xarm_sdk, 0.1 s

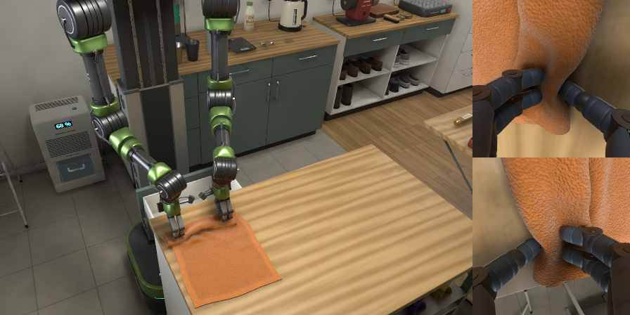R 404 -107 822, 27 0 -96, 96 -1 27, 21, tips 0 -20 145, 12 18 145, -12 18 145. L 408 81 822, 27 0 -96, -96 1 -27, 15, tips 0 16 144, 12 -16 145, -12 -16 145. Base. Camera 1314 -364 1901, -69 37 -62, 46 89 2
right.set_servo_cartesian([404.4, -107.3, 822.1, 164.2, 0.1, 89.6])
right.set_gripper_position(138)
right.move_thumb(0.0, -19.8, 144.7)
right.move_index(11.5, 17.8, 145.3)
right.move_middle(-11.5, 17.7, 145.3)
left.set_servo_cartesian([408.4, 81.0, 821.5, -164.1, 0.0, -90.4])
left.set_gripper_position(101)
left.move_thumb(0.0, 16.2, 143.7)
left.move_index(11.5, -15.9, 145.2)
left.move_middle(-11.5, -15.8, 144.9)
base.move(0.0, 0.0, 0.0)

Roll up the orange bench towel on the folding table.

right.set_servo_cartesian([407.1, -108.3, 820.5, 162.3, 0.1, 89.6])
right.set_gripper_position(44)
right.move_thumb(0.0, -7.6, 140.7)
right.move_index(11.5, 10.3, 143.8)
right.move_middle(-11.5, 10.2, 143.8)
left.set_servo_cartesian([411.1, 81.0, 821.0, -161.9, 0.0, -90.4])
left.set_gripper_position(153)
left.move_thumb(0.0, 19.9, 145.4)
left.move_index(11.5, -19.1, 146.7)
left.move_middle(-11.5, -18.9, 146.4)
base.move(0.1, 0.0, 0.0)
